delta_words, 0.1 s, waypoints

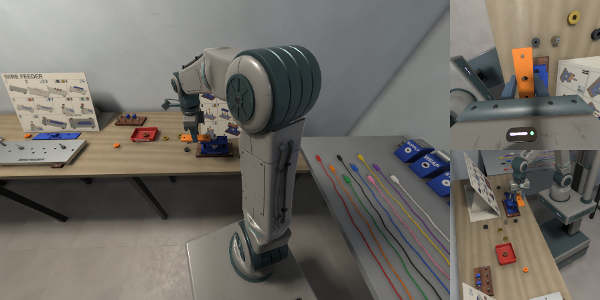R -124 424 476, 0 100 0, -2 0 100, 35. Camera 556, 0 73 68, 100 0 0

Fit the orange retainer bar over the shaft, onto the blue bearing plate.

R right 57 up 16 away 31 tipaway 0 close 10
